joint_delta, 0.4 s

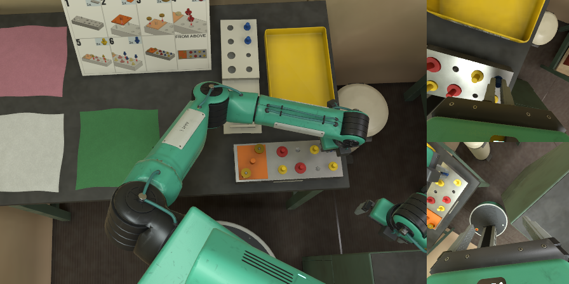R joints 76 56 -78 136 -95 96 -101, 398 -216 1094, 0 0 -100, 0 -100 0, 110. L joints 58 11 -75 84 57 -94 112, 564 -32 912, -1 1 -100, 69 -73 -1, 12. Torso joints 759. Base. Camera 88 72 2221, 21 15 -97, 57 -82 0

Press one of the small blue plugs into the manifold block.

R500500500500499500500500 L501499501499501499499516 B500500500
